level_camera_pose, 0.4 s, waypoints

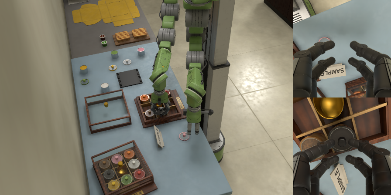R -10 1335 1244, 1 100 0, 100 -1 -6, 23, tips 18 -20 146, 18 19 146, -18 14 145, -18 -14 145. L 146 1252 1036, 0 100 0, -10 0 -99, 28, tips 19 22 147, 18 -22 147, -18 -21 147, -18 21 147. Base. Camera 1408, -5 70 71, 100 7 0
R498834561501600500600499494023t500500500i500500500m500500500r500500500 L537813509500600500490500401028t500500500i500500500m500500500r500500500 B500500500

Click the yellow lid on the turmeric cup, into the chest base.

R498833561501600500600499494027t500498501i500502501m500507502r500493502 L537813509500600500490500401027
